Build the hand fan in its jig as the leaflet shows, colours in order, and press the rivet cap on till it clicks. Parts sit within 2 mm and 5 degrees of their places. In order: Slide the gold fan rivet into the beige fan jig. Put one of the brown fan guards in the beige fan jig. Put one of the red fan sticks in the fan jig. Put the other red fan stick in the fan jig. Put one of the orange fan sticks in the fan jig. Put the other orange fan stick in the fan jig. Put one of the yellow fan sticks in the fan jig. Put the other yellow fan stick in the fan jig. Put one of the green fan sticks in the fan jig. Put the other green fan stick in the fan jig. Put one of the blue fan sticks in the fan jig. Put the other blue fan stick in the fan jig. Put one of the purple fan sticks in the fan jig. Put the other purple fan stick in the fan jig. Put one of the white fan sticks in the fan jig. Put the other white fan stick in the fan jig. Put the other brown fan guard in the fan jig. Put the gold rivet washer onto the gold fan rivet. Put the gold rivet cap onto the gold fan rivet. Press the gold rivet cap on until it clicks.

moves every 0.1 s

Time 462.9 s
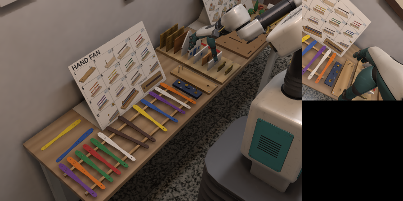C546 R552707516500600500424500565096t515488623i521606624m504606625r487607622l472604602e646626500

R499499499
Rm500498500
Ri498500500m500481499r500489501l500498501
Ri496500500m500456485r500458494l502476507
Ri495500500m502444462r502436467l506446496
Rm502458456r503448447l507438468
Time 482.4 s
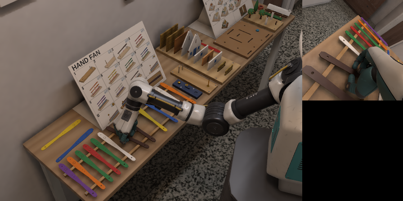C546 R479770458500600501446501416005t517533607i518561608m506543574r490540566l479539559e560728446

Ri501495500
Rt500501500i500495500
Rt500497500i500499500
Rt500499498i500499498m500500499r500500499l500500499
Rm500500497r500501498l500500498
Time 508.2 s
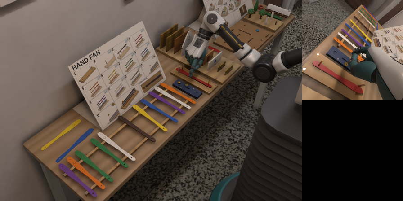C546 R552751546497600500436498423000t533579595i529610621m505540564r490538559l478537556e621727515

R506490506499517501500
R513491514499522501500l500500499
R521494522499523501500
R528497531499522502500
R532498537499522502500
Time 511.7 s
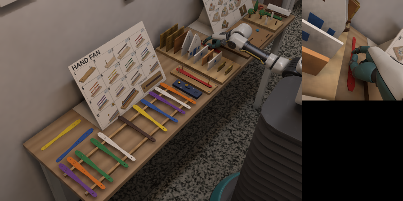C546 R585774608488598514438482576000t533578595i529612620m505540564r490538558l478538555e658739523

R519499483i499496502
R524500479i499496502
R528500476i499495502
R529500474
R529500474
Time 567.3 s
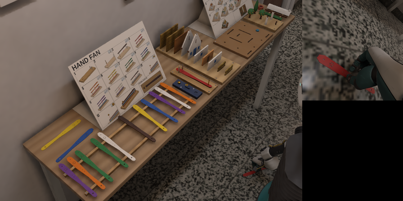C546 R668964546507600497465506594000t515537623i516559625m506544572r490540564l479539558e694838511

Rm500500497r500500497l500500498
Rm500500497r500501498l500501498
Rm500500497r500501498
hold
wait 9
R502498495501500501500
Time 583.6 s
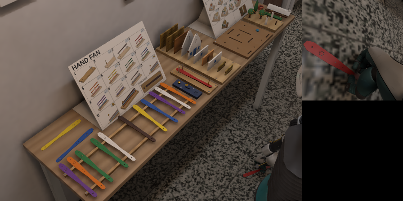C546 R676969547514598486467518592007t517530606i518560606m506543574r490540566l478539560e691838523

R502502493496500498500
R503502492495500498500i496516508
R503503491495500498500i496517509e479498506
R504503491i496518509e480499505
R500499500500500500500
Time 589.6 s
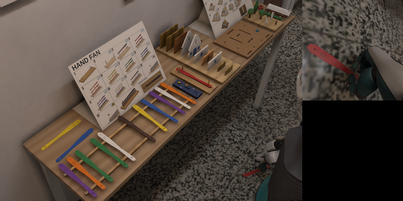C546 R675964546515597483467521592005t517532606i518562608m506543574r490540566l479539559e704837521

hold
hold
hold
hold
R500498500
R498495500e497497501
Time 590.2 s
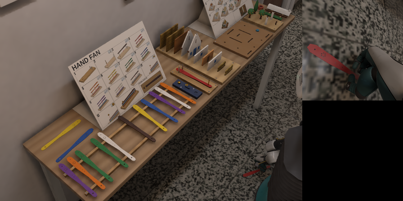C546 R675964546515597483467521592005t517532606i518562608m506543574r490540566l479539559e704837521

R497490501500500501500e495492501
R498488501e493488501
R503492499e492491501
R503497498500500499500e494497500
hold
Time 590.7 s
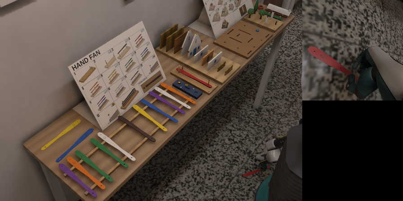C546 R675961546515597483467521592005t517532606i518562608m506543574r490540566l479539559e701833521

hold
R500498500
hold
R502502499e500503500
R504507499e502509500
R502510499e505513500
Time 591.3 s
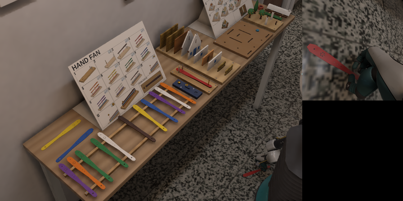C546 R676963546515597483467521592005t517532606i518562608m506543574r490540566l479539559e702835521

R497505501e506510500
R496499501e503504500
R497496501
hold
hold
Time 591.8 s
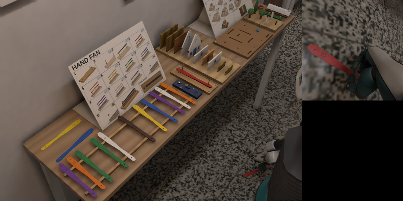C546 R675965546515597483467521592005t517532606i518562608m506543574r490540566l479539559e704837521

R501499500t500501500i500498500
R502500500501500500500t500502499i500498499
R503501501503499501500t501506497i501494497m500500498r500500498l500501498
R504501501504499501500t501502499i501497499m500501500r500501500l500501500
R504501502504499501500t501505498i501494498m500501498r500501498l500501498
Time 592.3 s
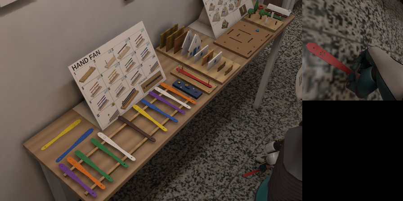C546 R676966547515598486466518592000t518536605i519557606m506543573r490540565l479539558e702837520

R503502502t500499501i500500501m500500501r500500501l500500501
R501503500t499498501i499503501m500500501
R500503499t499497502
R500502499
hold
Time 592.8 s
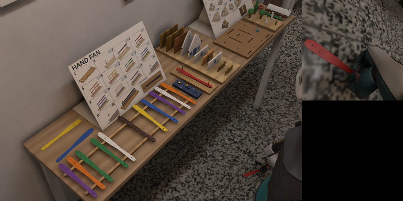C546 R677968547514598488466516593002t517535606i518559608m506544574r490540566l478539559e697838520

R500499500
hold
hold
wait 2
R501498499
hold
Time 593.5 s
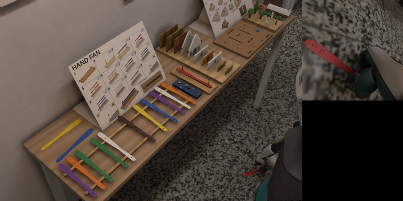C546 R677968547514598488466516593002t517534606i518559608m506544574r490540566l478539559e695838520

hold
R500499499
hold
R500499499
R500500499i500500501
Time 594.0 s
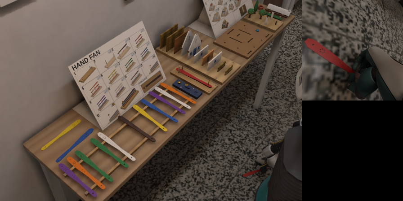C546 R677969547514598488466516593002t517534606i518559607m506544574r490540566l478539559e694838520

hold
R500500498
hold
Ri499503503
hold
Ri499504504
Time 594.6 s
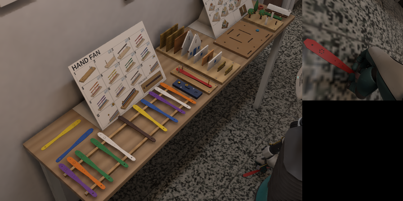C546 R677969547514598489466515593001t517534606i519557606m506544574r490540566l478539559e691838520

R500499497499500499500
Ri499505504
R500500498498500499500i499505505
R500500498497500499500
R500500498i498506505e480499505
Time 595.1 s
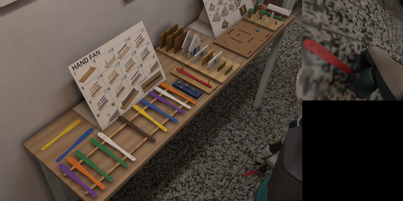C546 R677969547515598488466517593000t517534606i519556606m506544574r490540566l478539559e690838521

R500500497498500499500i498508506e482499504
Ri498509506
R501500496i498510507
Ri497511507
Rt500501500i498507505
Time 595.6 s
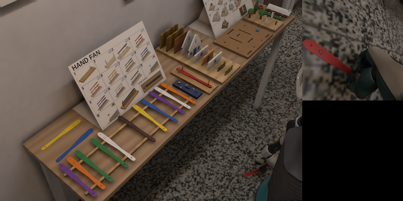C546 R677969548515598488466517593000t517534606i519555606m506544574r490540566l478539559e687838521

Rt501503499i500502502m500500499r500500499l501500499
Rt501504498i500500501m500500497r500500497l501500497
hold
Rm500500497r500500497
Rt500501500m500500497r500500497l500500498
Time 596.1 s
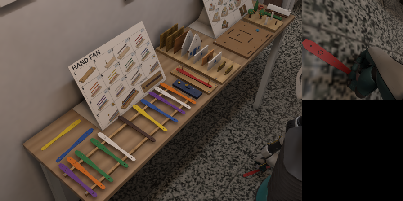C546 R677969548515598488466517593000t518538604i519554605m507544570r490540562l479539556e687838521

Rm500500497
Rm500500497r500501498l500501498
Rt500501500i500500501
Rr499501499l500501499
Rm500500499r499501499
Ri500500502
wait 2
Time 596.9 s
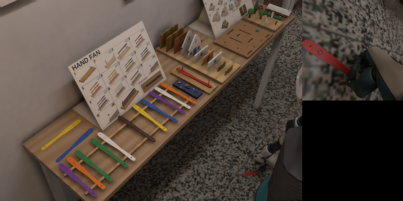C546 R677969548515598488466517593000t518539605i519553605m507544566r490541559l478541554e686838522

R502499495t499497501i499504502m500500502r500500501l501499501e512501500
R501497495t499490502i498511503r500499504l501498503
R501494498499500500500t499486502i498516502m499500507r500500504l500499502
R500491502501500500500t500490500i498515502r500500504l500500502
R500487504t500493500i499511500m500500505r500500502l500500502
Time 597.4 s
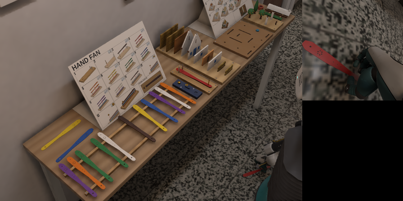C546 R677967548515598488466516593015t517527606i517569608m506544573r490541564l478539557e698838520

R499483502i500503500r500500502
R498482507502500503500l500500502
R495483512505500506500r500500501
R494484515507499508500i500499500r500499501
R494485515507499507500l501500501
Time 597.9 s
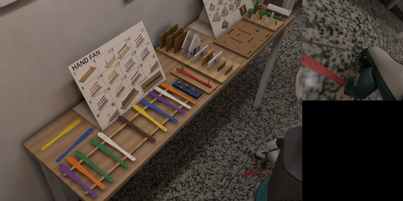C546 R674959554507600495465507593018t517524607i517571608m507544574r490540566l478539559e711836520

R496490510505500505500
R498495504
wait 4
R501499500
hold
hold
hold
Rt500499501i500501502
Rt500494508i498508510
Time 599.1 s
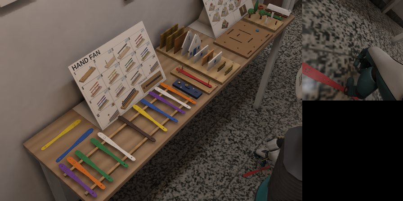C546 R674957555504600498465503594018t517524607i517571608m507544574r490540566l479539560e713835519

Rt501482516i497521516
Rt499471516i498528514
Rt500472508i500523506
Rt498481501i501511501
Rt498491498i501506498
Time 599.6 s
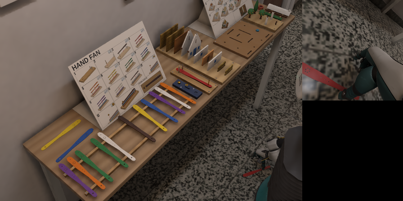C546 R674957556504600498465503594067t517491624i515602625m507544574r490540566l479539560e713835519

Ri500504499
hold
Ri500501500
hold
B502504500
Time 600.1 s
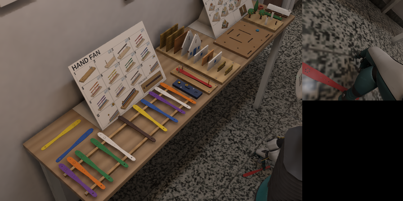C546 R674957556504600498465503594072t515488623i515606624m507544574r490540566l479539560e713835519

B507515500
B514529500
B519539500
R500498499 B520539500
B515530499
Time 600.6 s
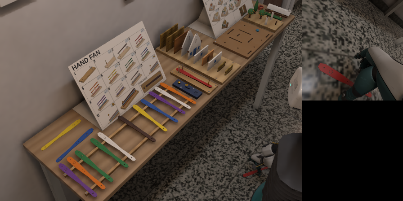C546 R662957544505600498465503594072t515488623i515606624m507544574r490540566l479539560e701835508

B508516499
hold
hold
hold
hold
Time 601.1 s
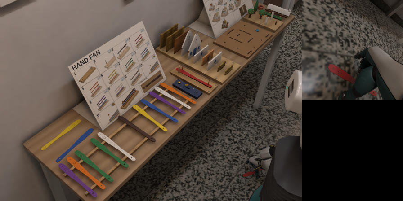C546 R660958541504600498465503594072t515488623i515606624m507544574r490540566l479539560e698835505

hold
hold
hold
R500499500t500515502i500491502
R499500500t500517502i500488502
